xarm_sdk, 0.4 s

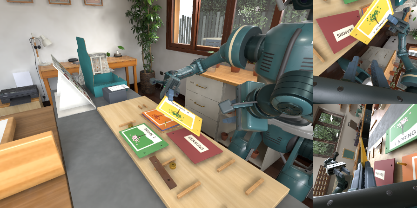R 423 -263 146, 61 78 -14, 29 -38 -88, 3. L 405 -11 188, -30 -73 -61, -44 -46 77, 30. Base. Camera 809 232 423, -49 -76 -43, -84 55 -1
right.set_servo_cartesian([422.5, -262.8, 146.0, -98.8, -27.4, -33.6])
right.set_gripper_position(23)
left.set_servo_cartesian([404.8, -11.5, 187.8, 128.5, -10.6, -30.8])
left.set_gripper_position(232)
base.move(0.0, 0.0, 0.0)

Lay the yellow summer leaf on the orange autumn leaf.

right.set_servo_cartesian([401.1, -328.7, 129.1, -94.6, -21.6, -51.7])
right.set_gripper_position(0)
left.set_servo_cartesian([422.7, -44.1, 181.4, 128.9, -6.2, -22.3])
